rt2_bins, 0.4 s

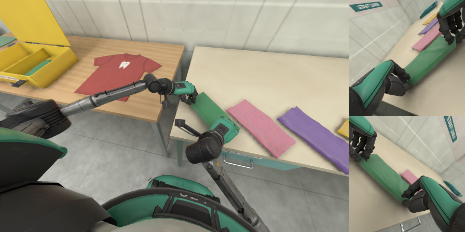R 375 -87 831, 27 -16 -95, 81 -50 32, 2, tips 12 37 124, 22 52 126, 4 56 127, -13 47 122, -28 49 109. L 510 45 827, 16 -28 -95, -50 81 -32, 0, tips 17 -39 124, 21 -55 127, 4 -53 125, -13 -47 121, -28 -49 109. Base. Head 14 49. Camera 135 19 1265, 53 16 -83, 24 -97 -4

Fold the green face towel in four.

0 128 129 127 128 128 128 255 128 128 128 128 128 128 128 128 128 128 129 128 128 128 128 127 128 128 128 128 128 255 128 128 128 128 128 128 128 128 128 128 128 128 128 128 128 128 128 128 128 128
